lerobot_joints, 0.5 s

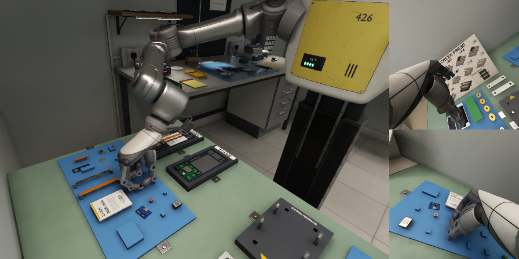R joints 56 51 -66 96 -141 56 -104, 664 -155 819, 5 19 -98, 99 -11 3, 0, tips 18 40 123, 19 62 124, 7 47 73, -11 43 65. L joints 53 77 -36 132 64 -86 64, 589 306 1112, 0 0 -100, -100 0 0, 104, tips 9 10 133, 25 -112 135, 7 -113 135, -11 -113 131. Torso joints 722. Base. Camera 850 219 1229, -60 -63 -50, -75 65 7
{"right_j1.pos": 55.8, "right_j2.pos": 51.4, "right_j3.pos": -65.5, "right_j4.pos": 95.5, "right_j5.pos": -141.0, "right_j6.pos": 56.3, "right_j7.pos": -103.9, "right_grip.pos": 0, "right_thumb_x.pos": 17.9, "right_thumb_y.pos": 39.8, "right_thumb_z.pos": 122.5, "right_index_x.pos": 18.8, "right_index_y.pos": 62.4, "right_index_z.pos": 124.2, "right_middle_x.pos": 7.1, "right_middle_y.pos": 47.3, "right_middle_z.pos": 73.2, "right_ring_x.pos": -10.6, "right_ring_y.pos": 43.2, "right_ring_z.pos": 65.1, "left_j1.pos": 52.8, "left_j2.pos": 76.7, "left_j3.pos": -35.7, "left_j4.pos": 131.7, "left_j5.pos": 64.2, "left_j6.pos": -85.6, "left_j7.pos": 63.8, "left_grip.pos": 100, "left_thumb_x.pos": 8.8, "left_thumb_y.pos": 9.9, "left_thumb_z.pos": 133.1, "left_index_x.pos": 24.9, "left_index_y.pos": -112.5, "left_index_z.pos": 134.8, "left_middle_x.pos": 6.5, "left_middle_y.pos": -112.6, "left_middle_z.pos": 135.3, "left_ring_x.pos": -11.4, "left_ring_y.pos": -113.2, "left_ring_z.pos": 131.3, "t1.pos": 721.7, "forward.pos": 0.0, "left.pos": 0.0, "turn_left.pos": 0.0}

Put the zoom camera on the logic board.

{"right_j1.pos": 56.3, "right_j2.pos": 52.6, "right_j3.pos": -65.0, "right_j4.pos": 99.7, "right_j5.pos": -141.0, "right_j6.pos": 59.3, "right_j7.pos": -102.0, "right_grip.pos": 0, "right_thumb_x.pos": 18.8, "right_thumb_y.pos": 47.0, "right_thumb_z.pos": 120.3, "right_index_x.pos": 20.0, "right_index_y.pos": 55.2, "right_index_z.pos": 121.0, "right_middle_x.pos": 7.2, "right_middle_y.pos": 47.9, "right_middle_z.pos": 68.3, "right_ring_x.pos": -10.6, "right_ring_y.pos": 44.5, "right_ring_z.pos": 61.6, "left_j1.pos": 52.8, "left_j2.pos": 76.8, "left_j3.pos": -35.6, "left_j4.pos": 131.7, "left_j5.pos": 64.2, "left_j6.pos": -85.6, "left_j7.pos": 63.8, "left_grip.pos": 100, "left_thumb_x.pos": 8.8, "left_thumb_y.pos": 9.9, "left_thumb_z.pos": 133.1, "left_index_x.pos": 24.9, "left_index_y.pos": -112.5, "left_index_z.pos": 134.8, "left_middle_x.pos": 6.5, "left_middle_y.pos": -112.6, "left_middle_z.pos": 135.3, "left_ring_x.pos": -11.4, "left_ring_y.pos": -113.2, "left_ring_z.pos": 131.3, "t1.pos": 721.8, "forward.pos": 0.0, "left.pos": -0.2, "turn_left.pos": 0.0}
